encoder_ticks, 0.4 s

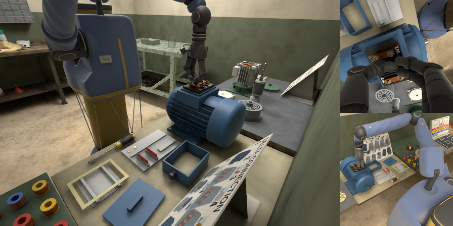R joints 126 5 -106 100 -71 33 23, 653 169 265, 0 0 -100, -96 29 0, 0, tips 0 -13 159, 15 6 158, -15 11 159. Torso joints 506. Camera 1155 -418 534, -65 57 -51, 65 76 2
3484,2103,844,3187,1239,2426,2306,0,0,-13,159,15,6,158,-15,11,159,506

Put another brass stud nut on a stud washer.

3440,2105,901,3178,1173,2396,2802,0,0,-8,156,15,6,158,-15,6,157,506
